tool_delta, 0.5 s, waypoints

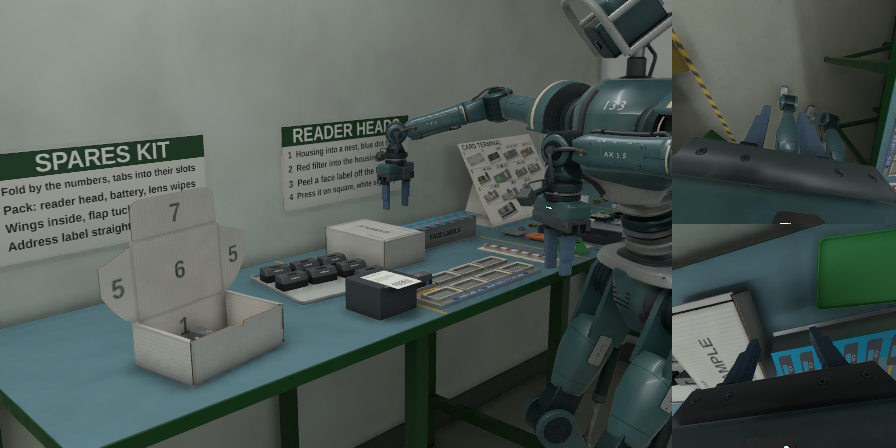R 169 416 2089, 0 100 0, 74 1 67, 68. L 389 364 1239, -1 100 0, -28 0 96, 36. Base. Camera 1346, 0 22 98, 100 2 0

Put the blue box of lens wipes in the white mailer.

R500499500500500500500 L501500501 B380446472
